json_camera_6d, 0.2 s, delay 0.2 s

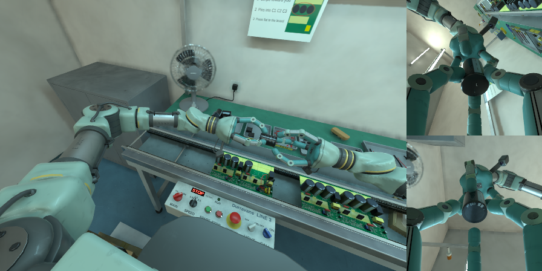R 240 22 485, -91 -27 30, -36 20 -91, 42, tips 0 -29 146, 25 14 147, -25 15 147. L 189 9 502, 94 27 -21, 3 53 84, 29, tips 0 22 146, 19 -11 146, -20 -11 146. Base. Head 22 42. Camera 670, 3 -73 -68
{"right": {"position": [0.240, 0.022, 0.485], "rotation": [-0.182, 0.943, 0.278, -0.360, 0.199, -0.911], "gripper": 0.042, "thumb": [0.000, -0.029, 0.146], "index": [0.025, 0.014, 0.147], "middle": [-0.025, 0.015, 0.147]}, "left": {"position": [0.189, 0.009, 0.502], "rotation": [-0.341, 0.800, -0.494, 0.031, 0.535, 0.844], "gripper": 0.029, "thumb": [0.000, 0.022, 0.146], "index": [0.019, -0.011, 0.146], "middle": [-0.020, -0.011, 0.146]}, "base": [0.000, 0.000, 0.000], "head": [0.385, 0.734]}

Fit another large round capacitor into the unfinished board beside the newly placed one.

{"right": {"position": [0.228, 0.019, 0.488], "rotation": [-0.183, 0.944, 0.274, -0.362, 0.194, -0.912], "gripper": 0.042, "thumb": [0.000, -0.029, 0.146], "index": [0.025, 0.014, 0.147], "middle": [-0.025, 0.015, 0.146]}, "left": {"position": [0.189, 0.009, 0.501], "rotation": [-0.341, 0.799, -0.495, 0.030, 0.535, 0.844], "gripper": 0.014, "thumb": [0.000, 0.007, 0.139], "index": [-0.001, 0.001, 0.134], "middle": [-0.001, -0.001, 0.136]}, "base": [0.000, 0.000, 0.000], "head": [0.384, 0.734]}
